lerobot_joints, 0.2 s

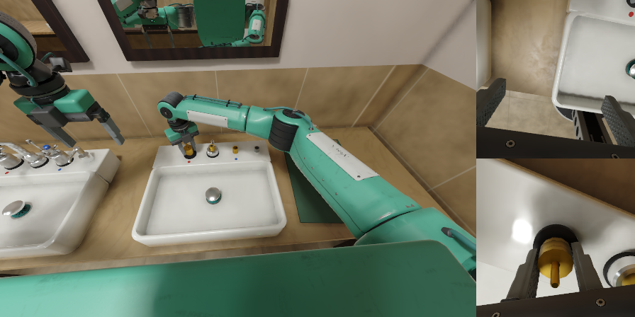R joints 80 -8 -85 62 79 -91 38, 605 171 131, 0 0 -100, 53 -85 0, 36. L joints 102 68 -77 122 -73 108 -123, 446 334 350, 0 0 -100, 0 -100 0, 110. Torso joints 644. Base. Camera 132 -3 630, 63 -5 -77, -8 -100 0
{"right_j1.pos": 80.4, "right_j2.pos": -8.4, "right_j3.pos": -85.3, "right_j4.pos": 62.3, "right_j5.pos": 78.7, "right_j6.pos": -91.0, "right_j7.pos": 38.0, "right_grip.pos": 32, "left_j1.pos": 101.9, "left_j2.pos": 68.0, "left_j3.pos": -77.1, "left_j4.pos": 121.7, "left_j5.pos": -73.3, "left_j6.pos": 107.9, "left_j7.pos": -123.2, "left_grip.pos": 100, "t1.pos": 644.2, "forward.pos": 0.0, "left.pos": 0.0, "turn_left.pos": 0.0}

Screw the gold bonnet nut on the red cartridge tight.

{"right_j1.pos": 80.0, "right_j2.pos": -8.4, "right_j3.pos": -84.6, "right_j4.pos": 62.5, "right_j5.pos": 77.6, "right_j6.pos": -91.4, "right_j7.pos": 64.8, "right_grip.pos": 29, "left_j1.pos": 102.0, "left_j2.pos": 67.9, "left_j3.pos": -77.1, "left_j4.pos": 121.6, "left_j5.pos": -73.2, "left_j6.pos": 108.0, "left_j7.pos": -123.2, "left_grip.pos": 100, "t1.pos": 643.5, "forward.pos": 0.1, "left.pos": 0.1, "turn_left.pos": 0.0}
